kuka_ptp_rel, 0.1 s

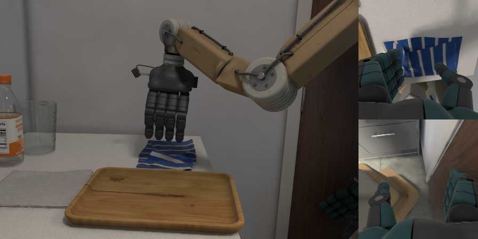R joints -24 8 65 80 -34 -15, 230 -227 621, 51 41 -75, 61 -80 -3, 156, tips 0 -96 181, 43 93 184, 14 93 184, -14 93 184, -43 93 184. L joints 30 26 85 26 -110 134, 567 359 1003, 8 2 -100, 61 -79 3, 90, tips 0 59 181, 43 -56 183, 14 -56 183, -14 -56 183, -43 -56 183. Torso joints 672. Camera -154 1108 1245, 65 -73 -21, -74 -67 3

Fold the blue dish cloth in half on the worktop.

L: PTP_REL {A1 -0.74, A2 0.35, A3 -0.58, A4 0.13, A5 0.02, A6 -1.45}
L: GRIP(94.3)
